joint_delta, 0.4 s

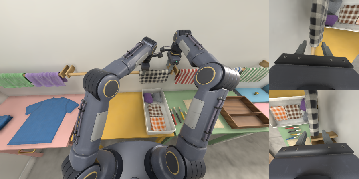R joints -2 37 -2 48 -19 87 -90, 609 -291 402, 14 0 -99, 99 -1 14, 54. L joints -42 55 -8 44 -23 76 -52, 599 -98 400, 38 0 -92, -92 1 -38, 55. Torso joints 592. Base. Head -3 49. Camera 52 -6 803, 66 -3 -75, -5 -100 0

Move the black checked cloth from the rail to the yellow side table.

R498502500499500500502500 L499499500502500499501500 E499500
